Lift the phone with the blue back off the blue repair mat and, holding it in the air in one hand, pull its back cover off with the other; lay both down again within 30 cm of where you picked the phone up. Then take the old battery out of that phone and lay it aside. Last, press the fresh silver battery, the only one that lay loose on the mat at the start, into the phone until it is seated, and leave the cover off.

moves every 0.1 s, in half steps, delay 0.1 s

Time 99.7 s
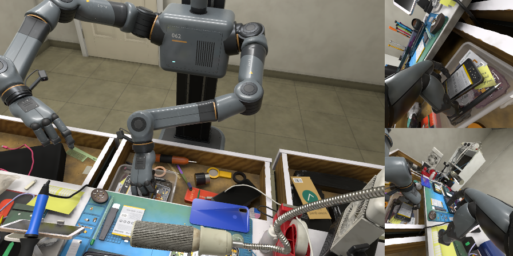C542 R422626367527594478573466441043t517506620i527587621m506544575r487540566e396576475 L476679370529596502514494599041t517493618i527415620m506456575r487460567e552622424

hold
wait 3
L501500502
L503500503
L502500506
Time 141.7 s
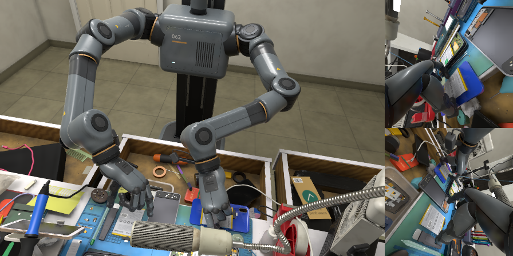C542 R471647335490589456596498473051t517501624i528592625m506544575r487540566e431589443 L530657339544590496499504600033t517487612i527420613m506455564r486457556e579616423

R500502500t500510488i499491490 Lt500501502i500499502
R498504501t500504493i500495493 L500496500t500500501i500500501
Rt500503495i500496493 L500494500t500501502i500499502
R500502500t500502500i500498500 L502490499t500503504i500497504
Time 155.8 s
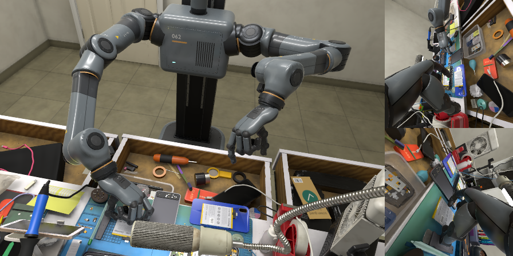C542 R469658332493587452597495475032t517513611i527580614m506544573r487540565e431600442 L546625364518590462590500543047t517497623i527410624m506456575r487460567e622596453

Rt501505499i500494498r500501498
Rt501506499m500500498r500501498
Rt501507499i500493498m500500498r500500497
Ri499492498m500500498r500500498
Rt501508499i499491498m500500498r500501498
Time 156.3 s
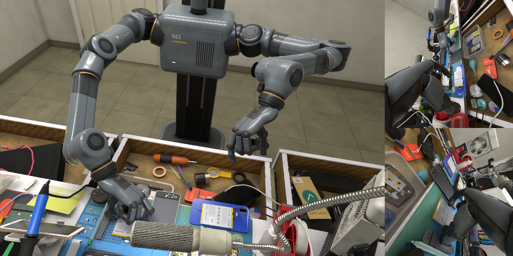C542 R469659332493587452597495475032t516513611i527580612m506544568r487541560e431600442 L546626364518590462590500543047t517497623i527410624m506456575r487460567e622596453

hold
Rt501510499i499489498m500500498r500501498
R500506500
Rt502511498i499488497m500501498r500500498
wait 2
R500484500t502512498i499487497m500500498r500501499
R503468500
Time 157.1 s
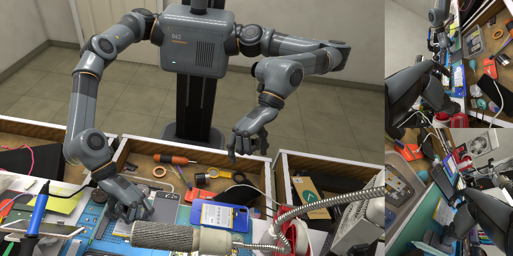C542 R469658332493587452597495475033t516513611i527580612m506545565r487542557e431599442 L546626364518590462590500543047t517497623i527410624m506456575r487460567e622596453

R517462504
R536466511503502500500
R554478517504502499500
R565492521
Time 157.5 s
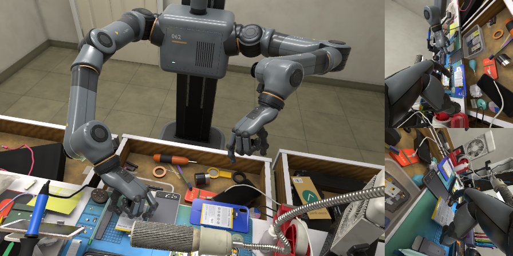C542 R474651333492588453597495474033t516513611i527580612m506545563r486543557e432593442 L546626364518590462590500543047t517497623i527410624m506456575r487460567e622596453

R568498521503502500500
R564498519504502499500
R547508515
R526518509
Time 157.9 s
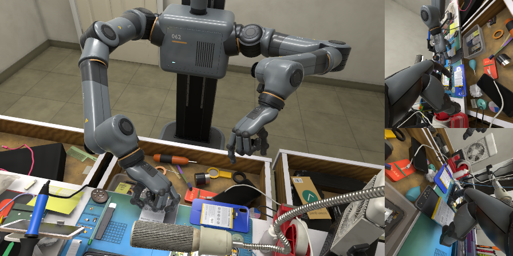C542 R489651338493589455596495474033t516513611i527580612m506545563r486543557e435589442 L546626364518590462590500543047t517497623i527410624m506456575r487460567e622596453

R508516504
hold
hold
hold
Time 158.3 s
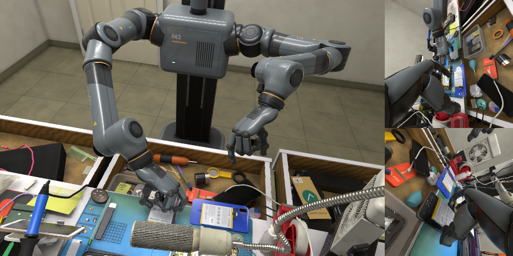C542 R491654338493589455596495474033t516513611i527580612m506545563r486543557e436590441 L546626364518591462590500543047t517497623i527410624m506456575r487460567e622596453

hold
hold
R500502500
R500506500502500499500
R503510500
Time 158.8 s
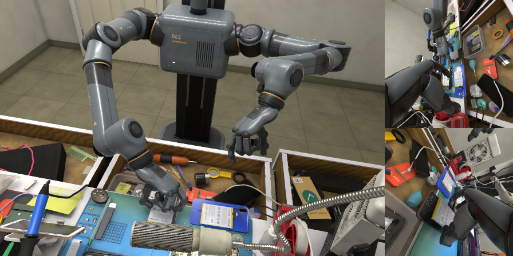C542 R491654338493589455596495474033t516513611i527580612m506545563r486543557e435590441 L546626364518590462590500543047t517497623i527410624m506456575r487460567e622596453

R503510500
R500510500
R500506500500498500500
R500506500
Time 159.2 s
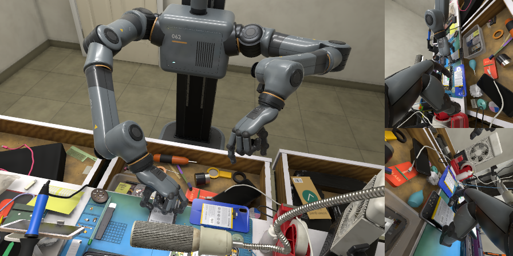C542 R491657338493590456596494474033t516513611i527580612m506545563r486543557e436592441 L546626364518591462590500543047t517497623i527410624m506456575r487460567e622596453

R500504500500500500500
R498504501
R500506503
R500506500
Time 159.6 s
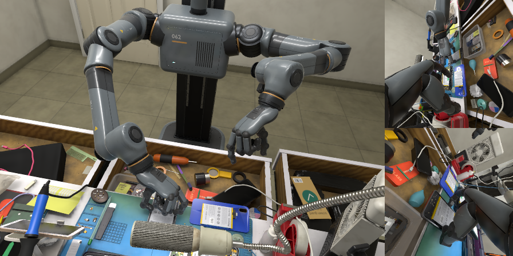C542 R491658338494590456596494474033t516513611i527580612m506545563r486543557e436593441 L546626364518590462590500543047t517497623i527410624m506456575r487460567e622596453

R500508500
R500500500
hold
hold
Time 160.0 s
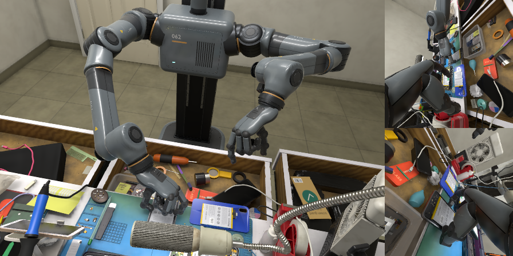C542 R491658338494590456596494474033t516513611i527580612m506545563r486543557e436593441 L546626364518591462590500543047t517497623i527410624m506456575r487460567e622596453

hold
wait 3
R500506500
R500512500
R498516501
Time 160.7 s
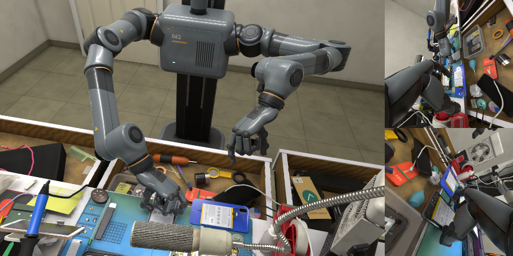C542 R491658338494590456596494474033t516513611i527580612m506545563r486543557e436593441 L546626364518590462590500543047t517497623i527410624m506456575r487460567e622596453

R498518501
R498522501
Rt504512498
R498524501
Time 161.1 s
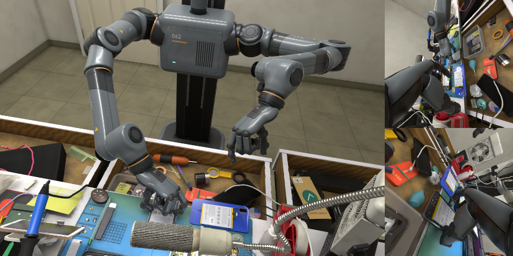C542 R491658338494589455596493474033t516513611i527580612m506545563r486543557e436594441 L546625365518590461590500543047t517497623i527410624m506456575r487460567e622596453

R500526500
hold
R498526501
hold
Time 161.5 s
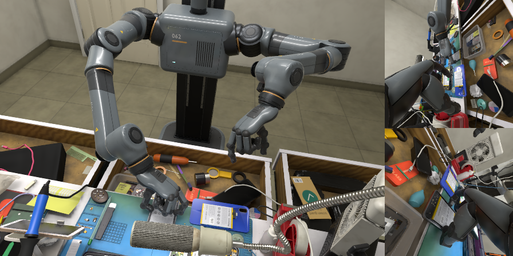C542 R491658338494589455596493474033t516513610i527580612m506545563r486543557e436594441 L546625365518590461590500543047t517497623i527410624m506456575r487460567e622596453

Rt502513498
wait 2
R499512498501500502500t502512499i499489498
R498520501503498503500t502508500i500492499
R498522501t501503500i500497500
Rt500499501i500500501
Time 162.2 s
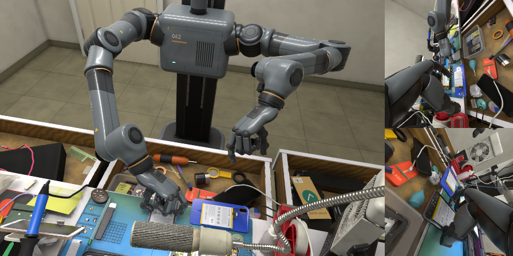C542 R491658338494589456596493474033t516513611i527580612m506545563r486543557e436594441 L546625365518590461590500543047t517497623i527410624m506456575r487460567e622596453

R498520501t500498502i500501502
R498518501t500500501i500500501
R498516501t500499502i500501502
R498512501t500497504i500503504
R500494500t500496504i500505506
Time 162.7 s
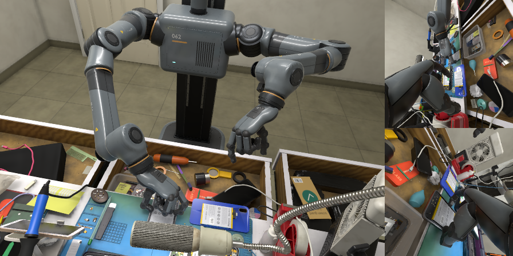C542 R491658338494590456596494474033t515513611i527580612m506545563r486543557e436594441 L546625365518590461590500543047t517497623i527410624m506456575r487460567e622596453

R497476500501500502500t500495504
R492456506500502500500t501492508i501510510m500499503r500499503
R483438520498504501500t501493508m500500506r500499505
R466438540500508500500t502495506m500501507r500499505
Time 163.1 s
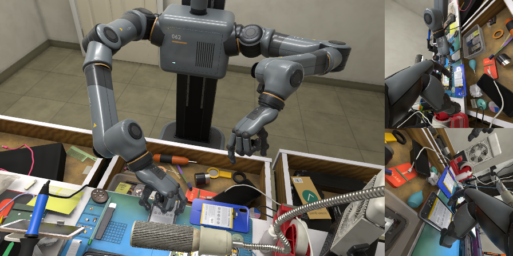C542 R490652340493590456596494473045t515505619i528590623m506544565r487542558e433586443 L546626364518591462590500543047t517497623i527410624m506456575r487460567e622596453

R450442555500514500500m500500506r500499505
R442446565501516502500i500499500m500500505r500499504
R442448565501514502500t500499501m500499504r500499504
R444448563501514502500r500499503
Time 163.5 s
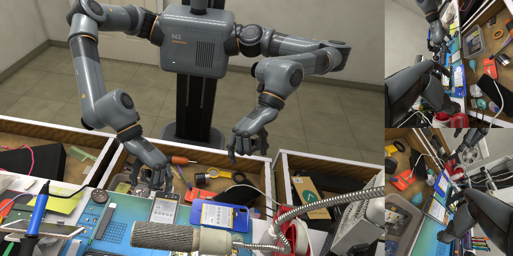C542 R479639352488589456593494464049t517502623i528592625m506544573r487541564e420569455 L546626364518591462590500543047t517497623i527410624m506456575r487460567e622596453

R444448563503514500500t500499500
R444450561503514500500m500500501
R449454557501514502500
R461464544501510502500e473476552
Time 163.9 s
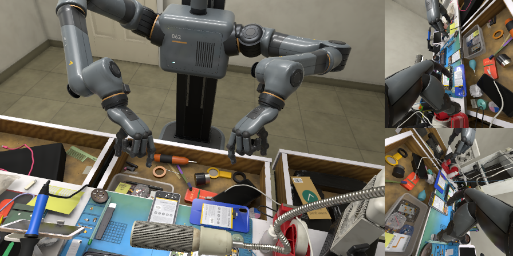C542 R466628365484589458589494454050t517501624i528591625m506544575r487540567e413557471 L546626364518591462590500543047t517497623i527410624m506456575r487460567e622596453

R472476529503506500500e476494534
R483490511503504500500e490498516
hold
R500500500
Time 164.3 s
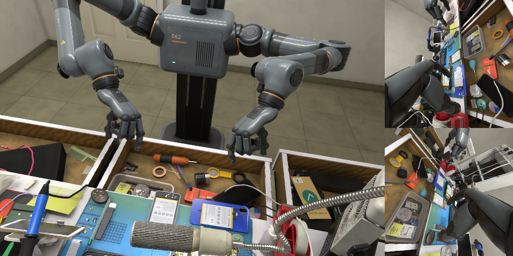C542 R461624371482590459586494450050t517501624i528591625m506544575r487540567e410556475 L546626364518591462590500543047t517497623i527410624m506456575r487460567e622596453

hold
hold
hold
hold
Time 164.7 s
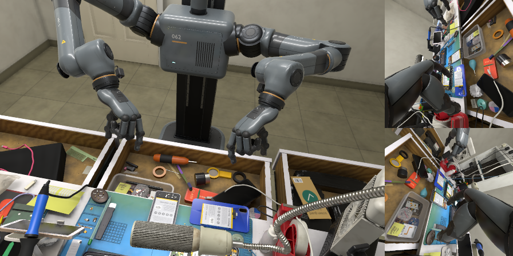C542 R461624371482590459586495450050t517501624i528591625m506544575r487540567e410556475 L546625364518590462590500543047t517497623i527410624m506456575r487460567e622596453

hold
hold
hold
hold
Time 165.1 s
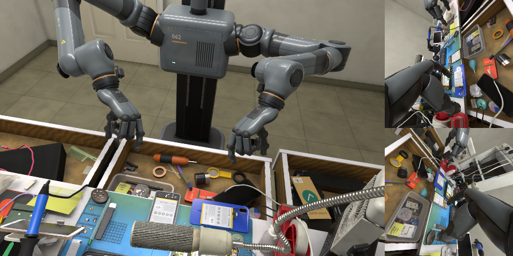C542 R461624371482590460586495450050t517501624i528591625m506544575r487540567e410556475 L546626364518590462590500543047t517497623i527410624m506456575r487460567e622596453

hold
hold
hold
hold
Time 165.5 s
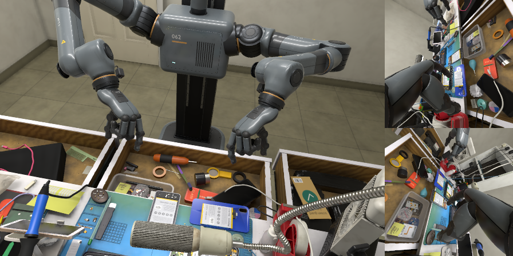C542 R461624371482590460586495450050t517501624i528591625m506544575r487540567e410556475 L546626364518590462590500543047t517497623i527410624m506456575r487460567e622596453

done
